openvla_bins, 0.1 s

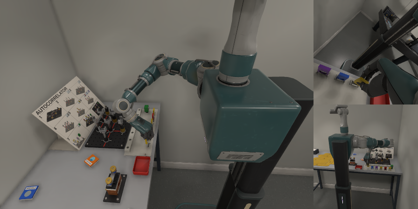R -54 173 845, 5 82 56, 96 12 -26, 4, tips 16 37 124, 24 56 125, 7 55 125, -10 40 61, -21 40 55. Base. Camera 698, -5 -82 -57

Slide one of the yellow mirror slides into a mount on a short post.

123 120 127 129 149 142 0 128 128 128 128 128 128 128 128 128 128 128 128 128 128 128 128 128 128
